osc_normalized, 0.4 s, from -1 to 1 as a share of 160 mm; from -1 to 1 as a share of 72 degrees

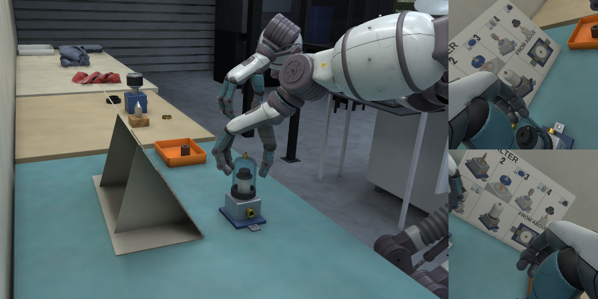R 733 -78 995, 1 0 -100, 99 17 1, 47, tips 22 25 153, 34 92 155, 9 91 155. L 772 185 931, 0 -1 -100, -93 37 0, 60, tips 21 -18 153, 34 -98 155, 9 -98 154. Camera 966 1044 1293, -15 -93 -34, -99 15 4

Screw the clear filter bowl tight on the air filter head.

[0.000, -0.001, 0.000, 0.000, 0.000, 0.000, 0.20, 0.000, 0.000, 0.000, 0.000, 0.000, 0.000, 0.000, 0.000, 0.000, 0.005, -0.005, 0.001, -0.006, 0.004, 0.466, -0.01, 0.000, 0.000, 0.000, 0.000, 0.000, 0.000, 0.000, 0.000, 0.000]
